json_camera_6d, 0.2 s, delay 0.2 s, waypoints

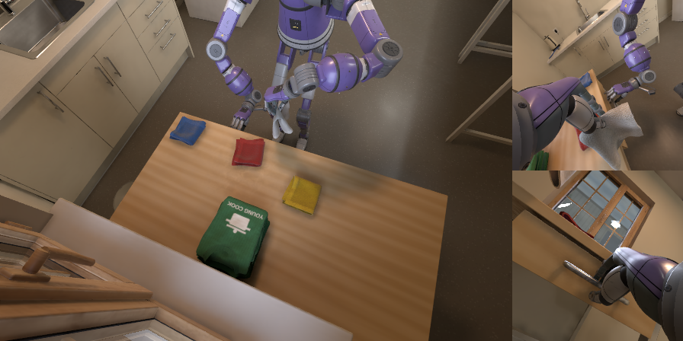R -85 -178 1304, -28 94 21, -30 13 -95, 20, tips 15 30 125, 21 65 125, 4 64 125, -12 64 122. L 78 -242 1016, 8 44 90, 94 26 -21, 3, tips 15 -32 125, 22 -51 126, 3 -49 126, -12 -47 121. Base. Camera 1816, -8 -44 -90
{"right": {"position": [-0.085, -0.178, 1.304], "rotation": [0.913, 0.327, -0.244, -0.298, 0.125, -0.946], "gripper": 0.020, "thumb": [0.015, 0.030, 0.125], "index": [0.021, 0.065, 0.125], "middle": [0.004, 0.064, 0.125], "ring": [-0.012, 0.064, 0.122]}, "left": {"position": [0.078, -0.242, 1.016], "rotation": [0.331, -0.860, 0.389, 0.940, 0.265, -0.214], "gripper": 0.003, "thumb": [0.015, -0.032, 0.125], "index": [0.022, -0.051, 0.126], "middle": [0.003, -0.049, 0.126], "ring": [-0.012, -0.047, 0.121]}, "base": [0.000, 0.000, 0.000]}

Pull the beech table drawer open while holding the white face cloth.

{"right": {"position": [-0.086, -0.178, 1.304], "rotation": [0.913, 0.327, -0.244, -0.298, 0.125, -0.946], "gripper": 0.005, "thumb": [0.015, 0.037, 0.125], "index": [0.021, 0.056, 0.126], "middle": [0.004, 0.056, 0.126], "ring": [-0.012, 0.058, 0.122]}, "left": {"position": [0.078, -0.242, 1.016], "rotation": [0.339, -0.858, 0.386, 0.937, 0.271, -0.221], "gripper": 0.000, "thumb": [0.022, -0.079, 0.099], "index": [0.018, -0.022, 0.110], "middle": [0.006, -0.033, 0.117], "ring": [-0.012, -0.048, 0.121]}, "base": [0.000, 0.000, 0.000]}
